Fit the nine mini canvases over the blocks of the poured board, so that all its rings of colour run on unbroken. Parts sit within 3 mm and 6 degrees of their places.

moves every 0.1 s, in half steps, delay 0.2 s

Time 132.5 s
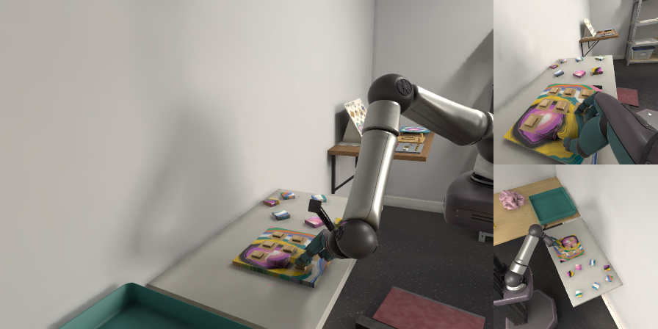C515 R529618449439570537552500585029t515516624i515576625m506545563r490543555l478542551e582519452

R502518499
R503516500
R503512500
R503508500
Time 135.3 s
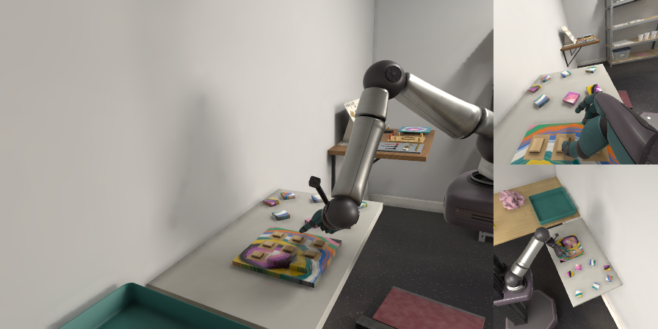C515 R543615493449566555573500568040t515509625i515584625m506544574r490540566l479539559e587509476

R536512609487522489500
R527516579490516493500
R519518555491510494500
R511516529
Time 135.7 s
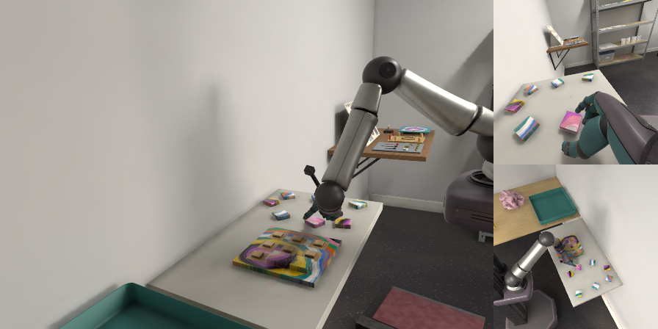C515 R550618516462572557583500556040t515509625i515584625m506544574r490540566l479539559e590508487

R506512513
hold
R503502500
hold
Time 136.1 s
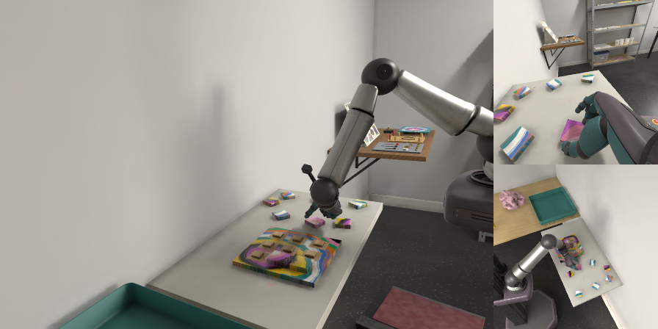C515 R552620519464574556584500554040t515509625i515584625m506544574r490540566l479539559e591509490

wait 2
R500508500
R500518500
R500528500
R502530499
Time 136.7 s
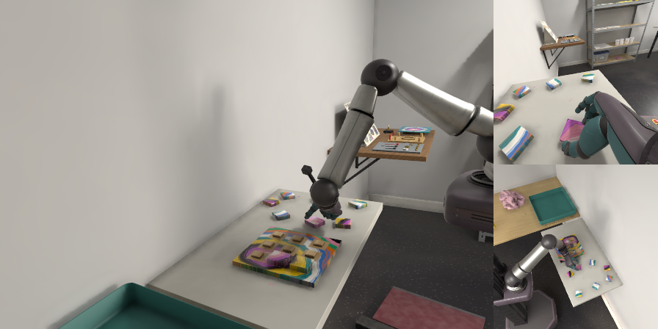C515 R551622519464574557584500554040t515509625i515584625m506544574r490540566l479539559e590510490

R502526499
R502518499
R503510500
hold
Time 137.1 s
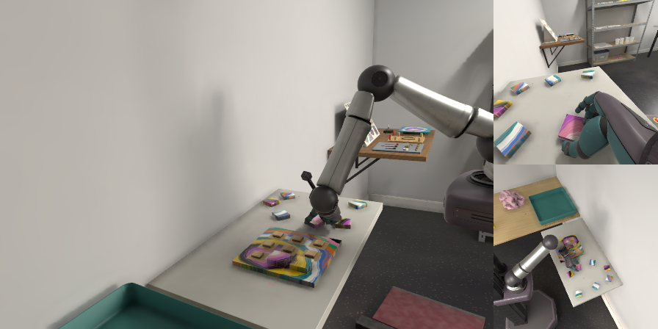C515 R551626519464574557584500554040t515509625i515584625m506544574r490540566l479539559e588514490

hold
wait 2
R502500499t500510500i500495500
hold
Rt500503500i500495500
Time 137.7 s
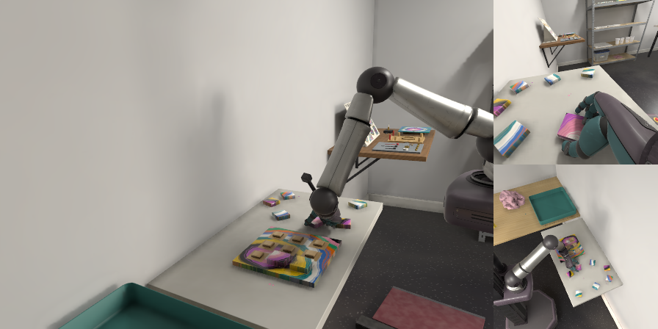C515 R551627519464574556584500554034t515514625i515582625m506544574r490540566l479539559e588515490

R503500500t500503500i500495500
Rt500501500i500497500
R503496500t500508499i501492499m500500498r500500498l500500499
R503484500t501513497i502487498m500500497r500500497l500500497
R502468499t501514497m500500497r500500497
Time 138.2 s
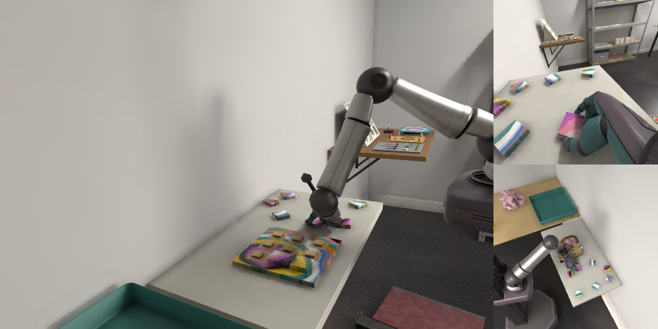C515 R551627519464574557584500554029t515517625i515578625m506544574r490540565l479539559e588515490

R498454497501496502500t501515497i501485498m500500497r500500497l501501497
R492448489504488502500m500500497r500500497
R482454478506476505500t501514498m500500497r500500497l501501498
R474462467510464507500m500500497r500500497l500500498
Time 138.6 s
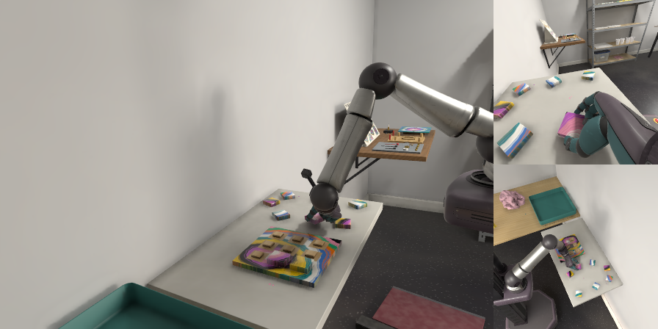C515 R550620518461573556582500557028t515518624i515578625m506544569r490540561l479540555e590510490

R462472456511448512500
R452482446511436512500m500500497r500501497l500500498
R442490438509424513500
R435496433507418510500m500500497l500501498
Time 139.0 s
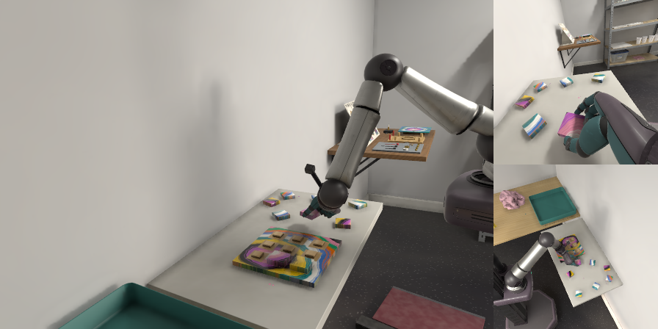C515 R544616512445568548566500575028t515518624i515577625m506544566r490540558l479540553e591505484

R431498431504414509500
R429498430502412506500m500501498r499501499
R429498430501412504500
R427500432500412503500
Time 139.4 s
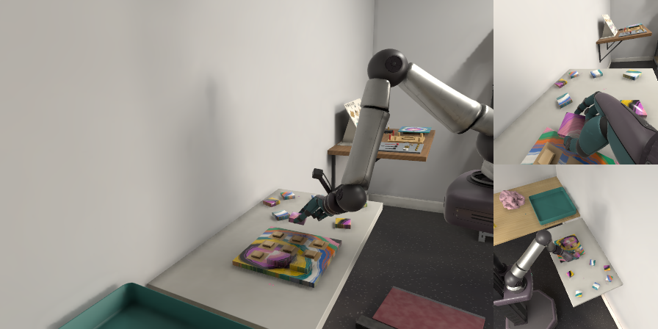C515 R532615500426564520526500597028t515518624i515577625m506544563r490541557l478541551e592503480

R427500432500412503500r500502499
R425498433500412503500
R424498431500412500500
R423496432500412497500
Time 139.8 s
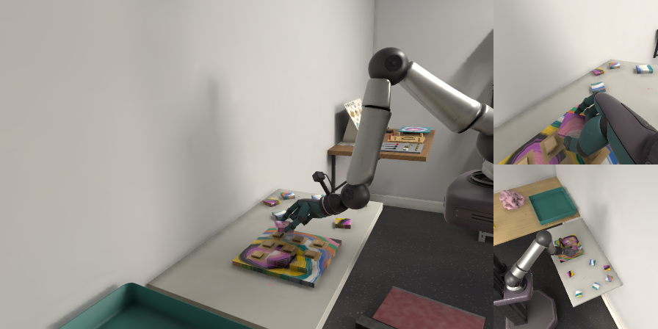C515 R519615487424563482477500597029t515518624i515577625m506545563r490543556l478541551e593503484

R424498434504414492500
R426498440509420489500
R434500449514430488500
R446502458516442488500
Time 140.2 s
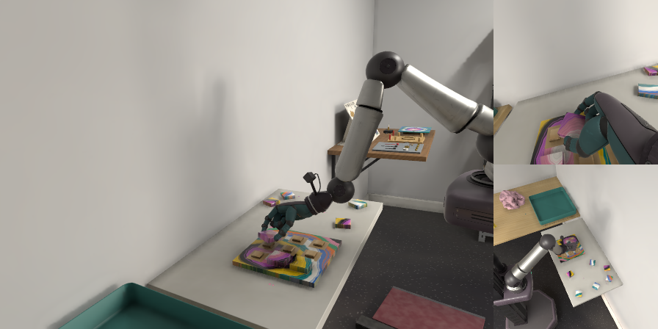C515 R506616473446567448431501572029t515518624i515577625m506545563r490543556l478541551e594506493

R459502470515456490500
R473504480511470492500
R485502489
R494502495
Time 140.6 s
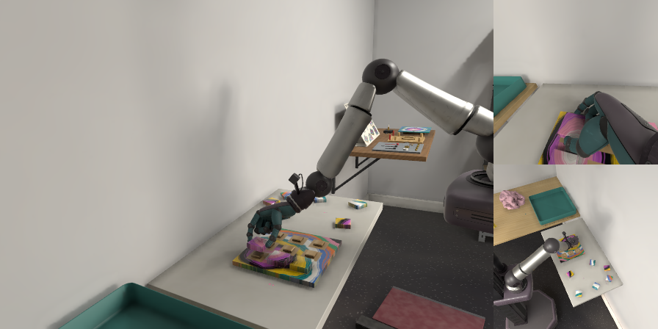C515 R500617468464574443415500553029t515518624i515577625m506545563r490543556l478541551e594510499

hold
hold
hold
hold
hold
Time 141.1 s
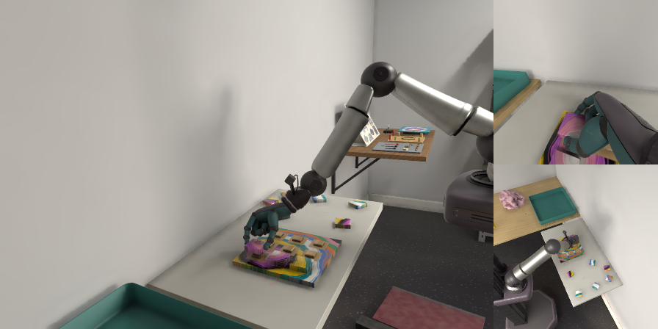C515 R499618467465574442415500552029t515518624i515577625m506545563r490543556l478541551e594511500

R504506499
R507512500
R507518500
R504518499
R504518499
R504514499
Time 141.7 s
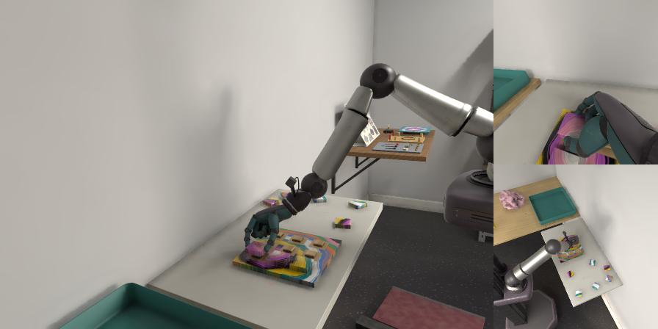C515 R500620467465574442415500552029t515518624i515577625m506545563r490543556l478541551e593513500

R503512500
R503508500
hold
hold
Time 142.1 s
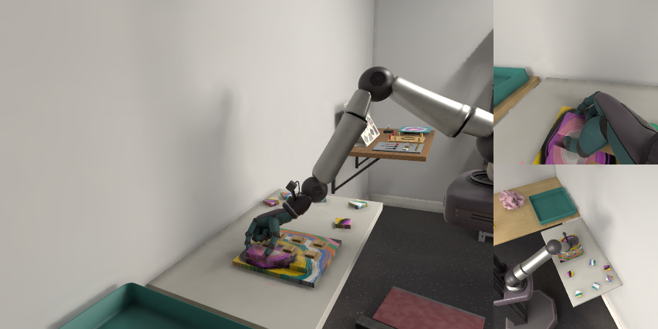C515 R500623467465574442415500552029t515518624i515577625m506545563r490543556l478541551e592515500

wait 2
Rt500507499i501493499
R502500499t500499500i500499500
Rt500498500i500502500
R503498500t500497500i500503500
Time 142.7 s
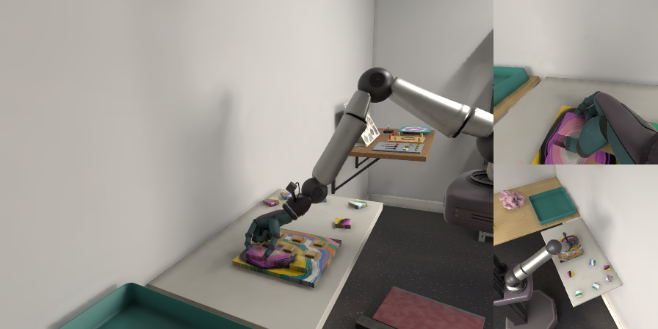C515 R500623467465574442415500552030t515517624i515578625m506545563r490543556l478541551e592515500

R503488500i500503500
R504476502
R504466509497504502500
R508464521495512503500t500499500m500499505r500498504l500500503
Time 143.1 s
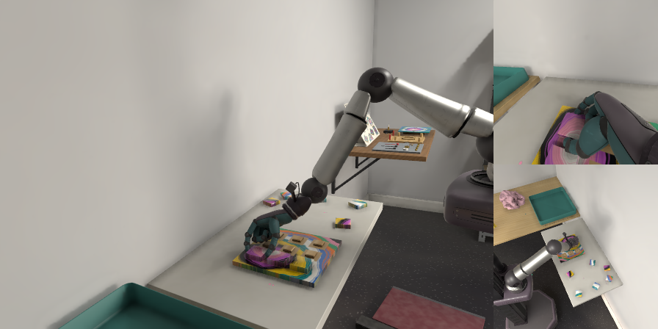C515 R500622467465574442415500552034t515514624i515581625m506545563r490543556l478541551e592514500

R512468545490524507500t500499500m500498507l500499503
R519476565488536511500m500499509r500498507l501498506e513478498
R526484592485550513500m500500506r500500504l500499503e509482496
R531490613484560516500m500501504r500500504l500500503e505484489
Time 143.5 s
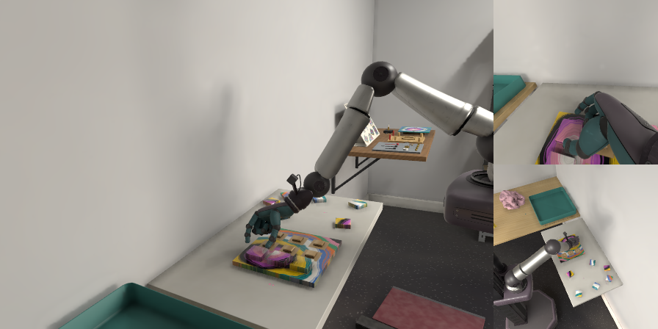C515 R501617473457570444421500561034t515513624i515581625m506543570r490541560l478540555e595510501

R532494632488570514500l500500502e499488481
R533496641492576513500r500500502e493490473
R534498645496582508500m500500501r500500502e487494465
R535498647501584504500l501500501
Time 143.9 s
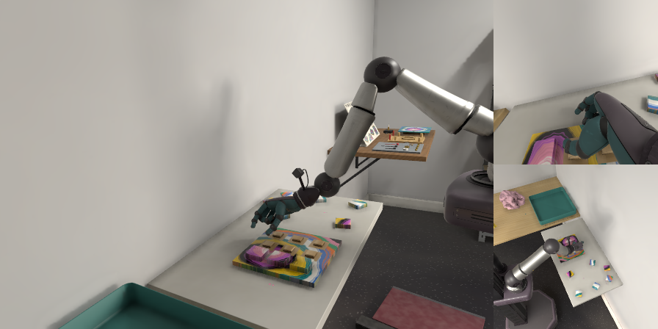C515 R505615496431562462452501588034t515513624i515581625m506544574r490541565l478540558e596508499

R533498646501584502500r500499501
R531498644501582502500
R531498644500582500500l500499501
R529500644500584500500
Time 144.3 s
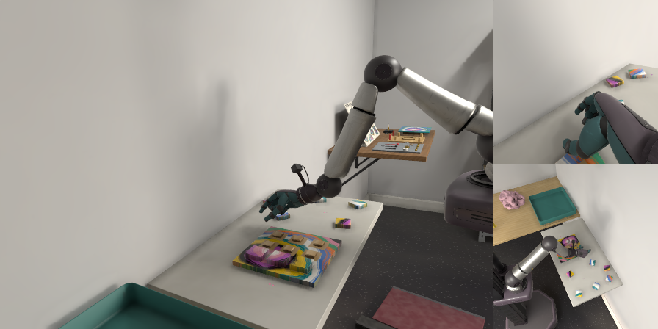C515 R509615521420560497496500600034t515513624i515581625m506544574r490540566l479540559e593508493

R527498645500584497500
R526500644498584494500
R523500640495580489500
R520504633490576485500
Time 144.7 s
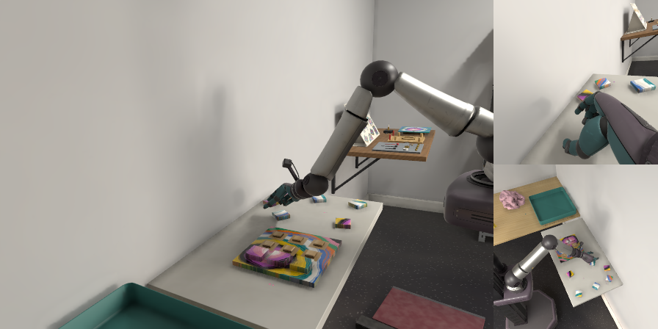C515 R513615544426561529536500593034t515513624i515581625m506544574r490540566l479539560e590512491

R518510615484566482500
R515516597484554482500
R514520571484540484500
R510520549487528489500
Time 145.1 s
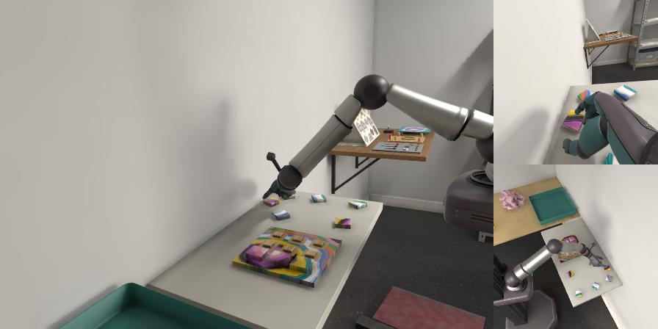C515 R517617566450570550571500570034t515513624i515581625m506544574r490540566l479539560e588523500

R507516527
R504510512
hold
hold
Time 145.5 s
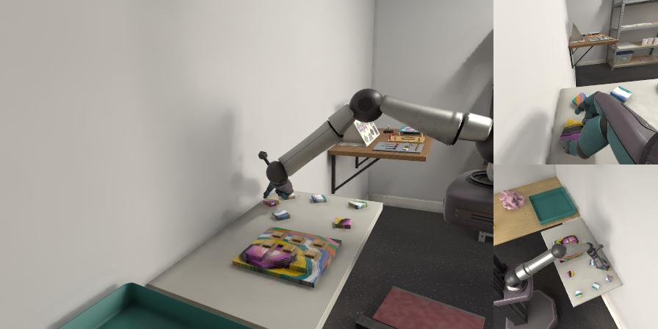C515 R518620571458574552577500563034t515513624i515581625m506544574r490540566l479539560e587530504

hold
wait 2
R503508500t500496500i500503500
R500518500500502500500
R500528500
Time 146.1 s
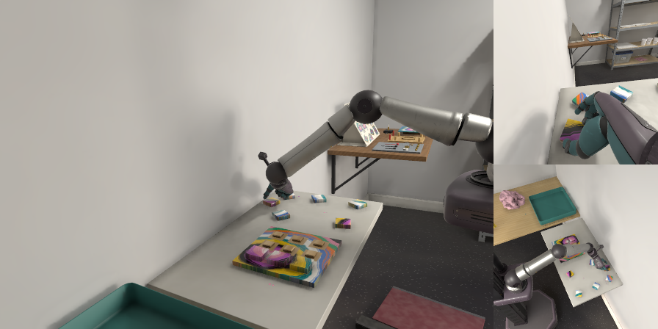C515 R518621571457574552577500564037t515511624i515583625m506544574r490540566l479539560e587531504

R500530500
R503526500
R503518500
R503508500
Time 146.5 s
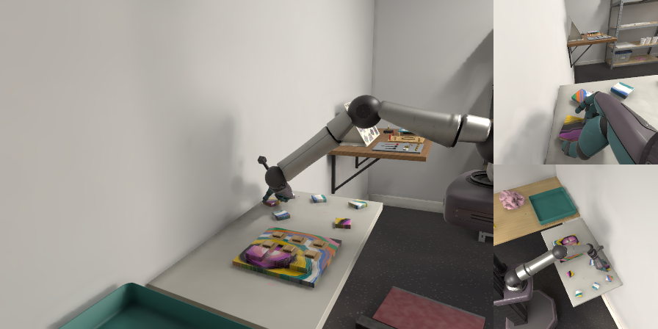C515 R518626571458574552578500563039t515509624i515584625m506544574r490540566l479539560e586535504

hold
hold
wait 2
R503500500t500506500i500495500
hold
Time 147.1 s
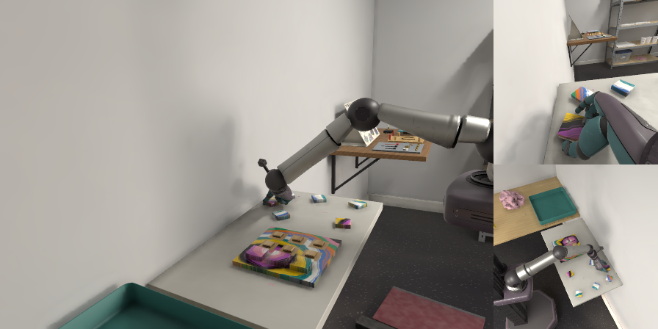C515 R518627571458574552578500563039t515509624i515584625m506544574r490540566l479539560e586536504

R503500500i500495500
Rt500504500i500495500
Rt500503500i500495500
R503496500t500499500i500499500
R502484499t501505500i501495500m500500499r500500499l500500499
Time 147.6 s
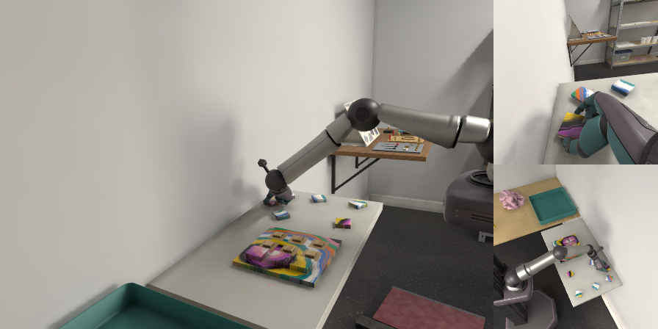C515 R518627571458574552578500563031t515515624i515578625m506544574r490540566l479539560e585536504

R503468498t501511499i501490499m500500497r500500497l501500497
R502454489502498503500t501515498i501486498
R501448474506496505500m500500497r500500497l501501497
R499452447511494509500t501516497i502484497m500500497r500500497l501501497
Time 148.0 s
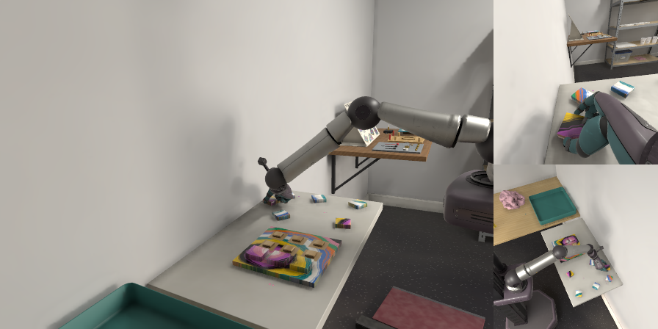C515 R518623571458574552578500563029t515516624i515576625m506544572r490540564l479539557e586533504

R496462422514492512500m500500497
R493474390516488513500m500500497r500500497l500500498
R493484365516486516500t500515498m500500497l500500498
R489490343514484512500m500500497r500501497l500500498
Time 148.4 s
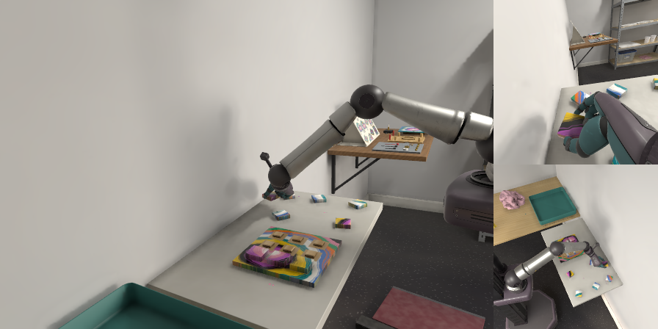C515 R517617560451568555575500566028t515517624i515576625m506544568r490540560l479540554e586525497

R490494333510482510500
R488496327505482504500m500500497l500501498
R488498324501480502500r499501498
R487498326498480497500
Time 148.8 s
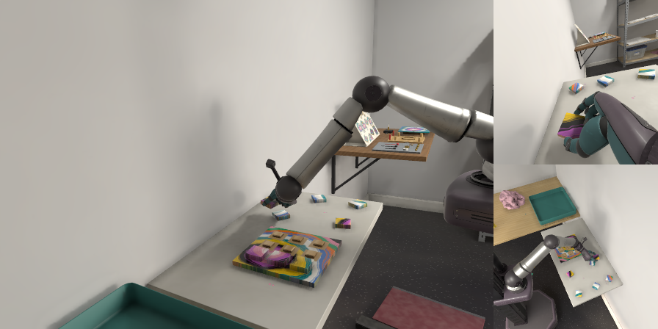C515 R514615530441561553567500574029t514516624i515576625m506544564r490541557l479540552e583519484

R487498326494480495500t502516497m500501499r500501499l500501499
R487500333490482490500
R487500340490482485500r500502499e495498437
R488500362488484484500
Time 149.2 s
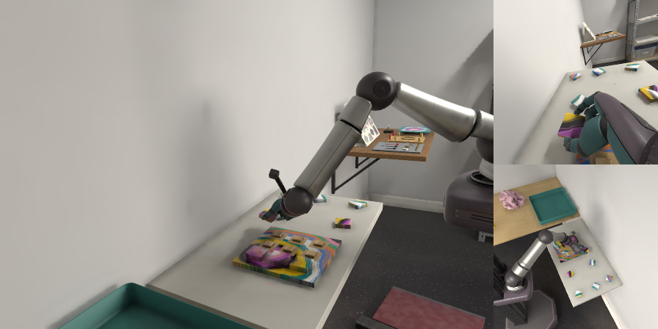C515 R512615505438564546560500580029t515517624i515576625m506545563r490542556l478541551e582517473

R489502385488488484500
R493504417491492487500
R497506443492494489500
R500506468
